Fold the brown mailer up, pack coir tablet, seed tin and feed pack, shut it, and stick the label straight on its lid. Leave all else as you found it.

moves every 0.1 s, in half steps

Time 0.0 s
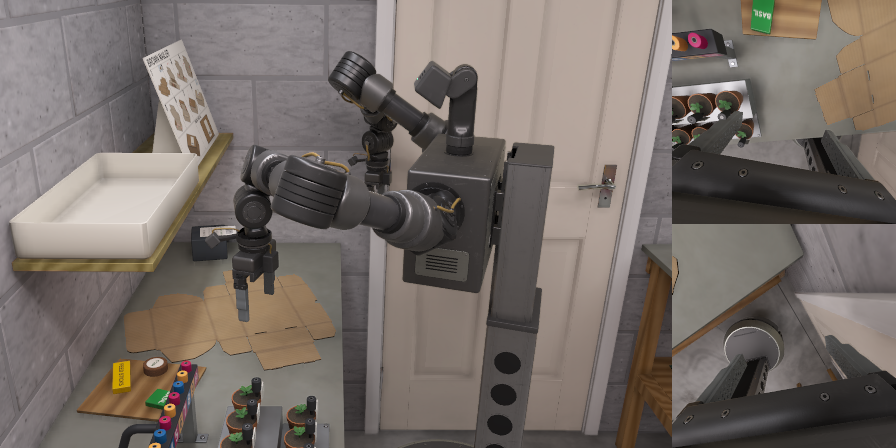C522 R531680722500600500532500595110e509571679 L459666541500600500532500595110e488586488

hold
R500498500 L500496500
R500490500e500490500 L500490500e500490500
R500480500e500480500 L500480500e500480500
R500470500e498470502 L500470500e498468500
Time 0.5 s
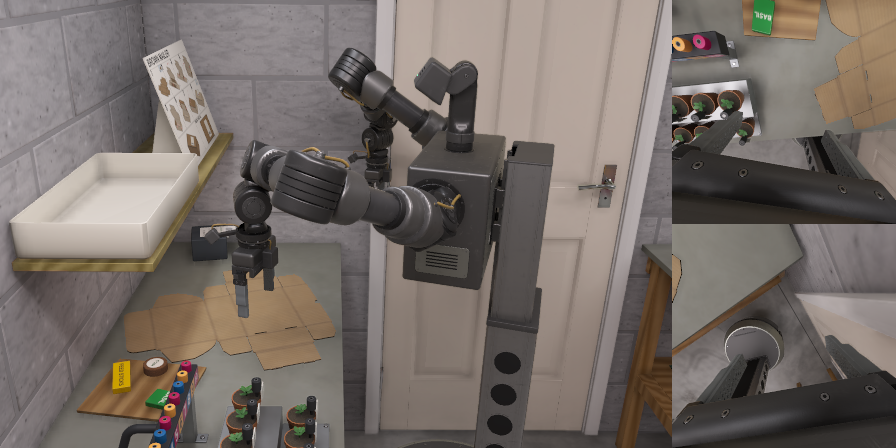C522 R530678722500600500532500595110e510569679 L458663540500600500532500595110e488584488

R500462500e498462502 L500462500e500462500
R500452502e502454500 L500452502e500454500
R502446500e505448495 L502446502e502452500
R502448500e505450495 L502448500e502452500
R502454500e502456498 L502454500e502456500
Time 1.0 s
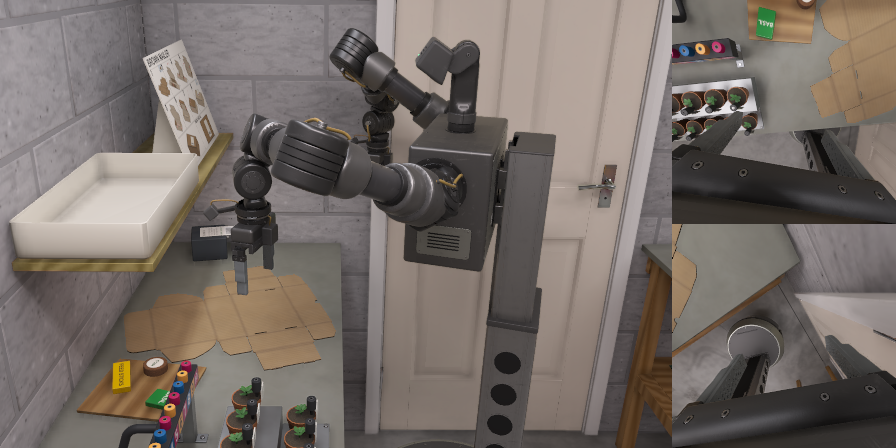C522 R531665722500600500532500595110e510557678 L459651541500600500532500595110e488573488

R500458500e500458500 L500458500e500458500
R498458500e500458500 L498456500e500458500
R498460500e498460500 L498460500e500458500
R500458500e500460500 L500458500e500458500
R502458500e500458500 L502458500e500458500
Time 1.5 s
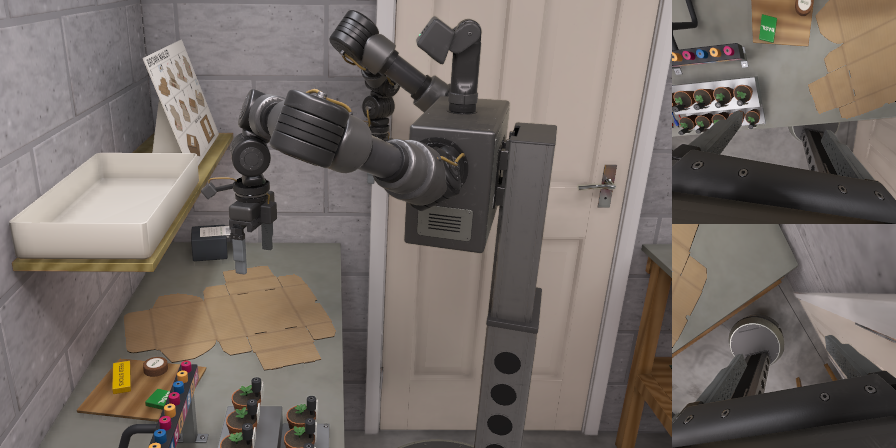C522 R530653722500600500532500595110e510545678 L458639541500600500532500595110e488561488

R502458500e500458500 L502456500e500458500
R500460500e498460502 L500460500e500460500
R500458500e500458500 L500458500e500458500
R500460500e500460502 L500460500e500460500
R500458500e500458500 L500458500e500458500
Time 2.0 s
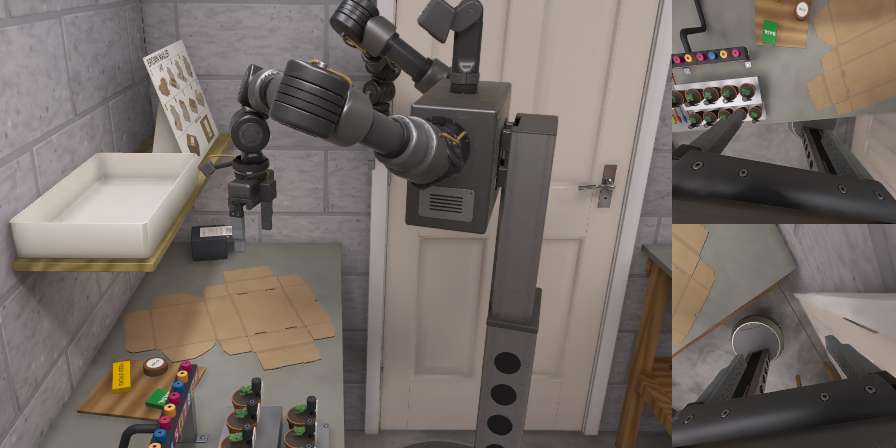C522 R530642722500600500532500595110e510534678 L458628541500600500532500595110e488550488

R500458500e500458500 L500458500e500458500
R500458500e500458500 L500458500e500458500
R500460500e498460502 L500460500e500460500
R500456502e500458500 L500456500e500458500
R500458502e500458500 L500456502e500458500
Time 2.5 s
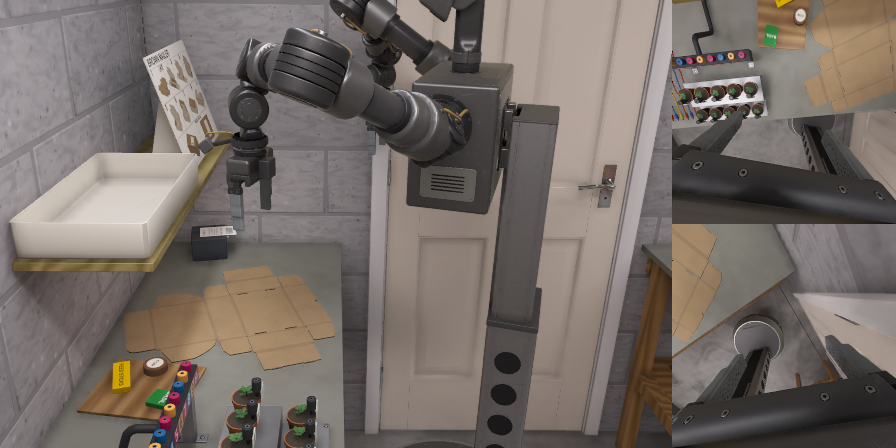C522 R530631722500600500532500595110e510523678 L458617541500600500532500595110e488539488

R502460500e500460500 L502460502e500458500
R502462500e498460502 L502462500e500460500
R500462500e497462503 L500462500e498460500
R500470500e493466508 L500470500e496462499
R500480500e495476505 L500480500e498474500
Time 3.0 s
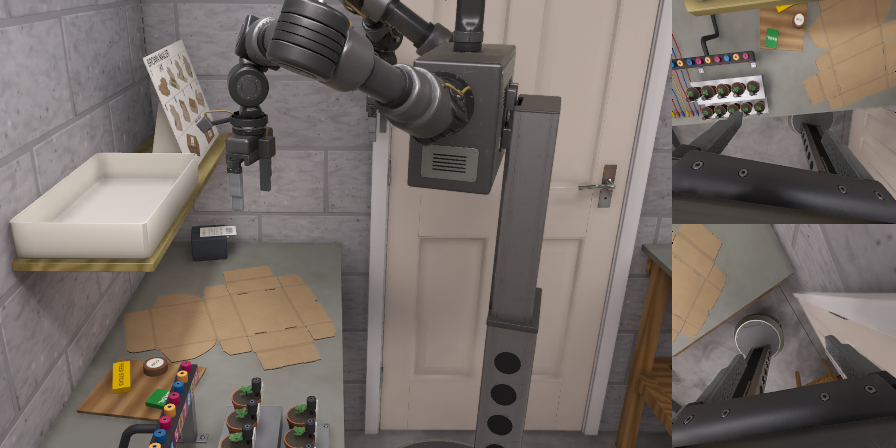C522 R531622722500600500532500595110e510513679 L459608540500600500532500595110e488529488

R500490500e498488502 L500490500e500488500
hold
hold
hold
hold
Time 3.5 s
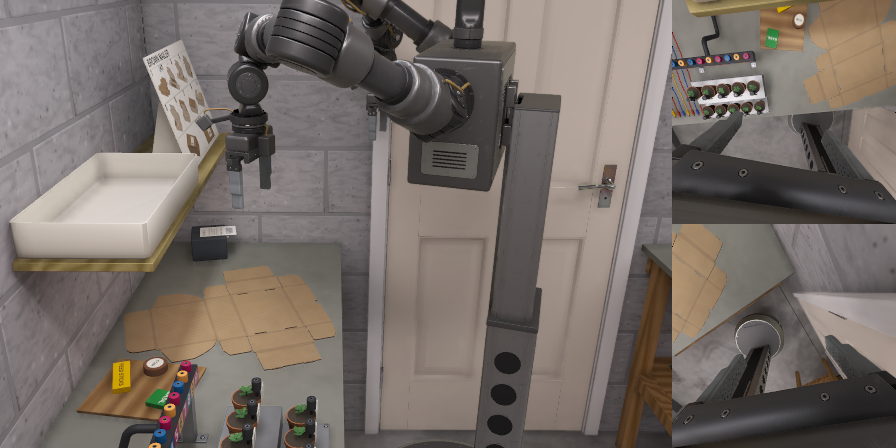C522 R531621722500600500532500595110e509512679 L459607540500600500532500595110e488527488

Re517480511
Re529464520
Re534458525
Re525472519
hold
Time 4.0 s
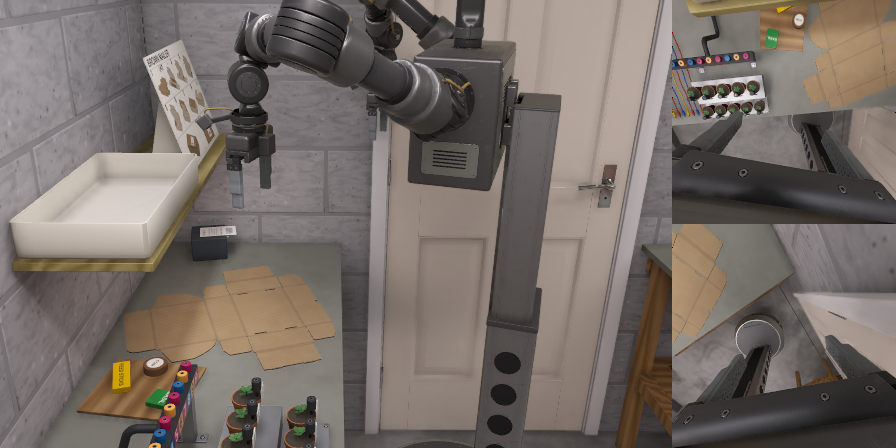C522 R531621722500600500532500595110e515505684 L459607541500600500532500595110e488527488

hold
hold
B500500501
B501500511
B503500528
